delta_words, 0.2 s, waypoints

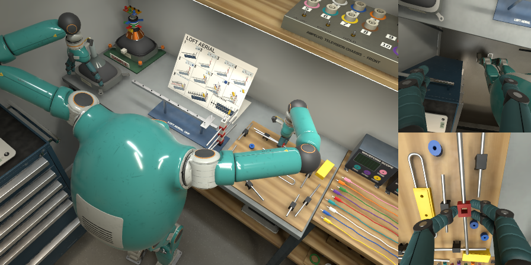R 441 1109 828, 0 100 0, 56 0 83, 19, tips 0 -19 145, 12 17 147, -12 17 147. L -403 852 935, 0 100 0, 89 0 -46, 126, tips 0 75 145, 12 -74 147, -12 -74 147. Base. Camera 1186, 5 78 62, 100 -6 0

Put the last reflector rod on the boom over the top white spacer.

R left 22 up 18 away 3 ccw 8 close 15t500513495i500490496m500490496 L right 0 B500500500
